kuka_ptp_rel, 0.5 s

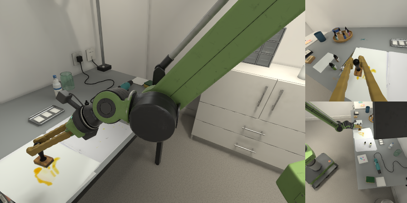R joints 29 37 144 22 35 154, 840 -380 149, 81 -21 -55, -25 -97 -1, 16. Torso joints 184. Camera 654 12 511, -27 -80 -53, -96 28 6

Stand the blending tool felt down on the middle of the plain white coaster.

PTP_REL {A1 0.56, A2 -0.67, A3 -0.68, A4 0.74, A5 0.20, A6 -0.89}
GRIP(0.2)
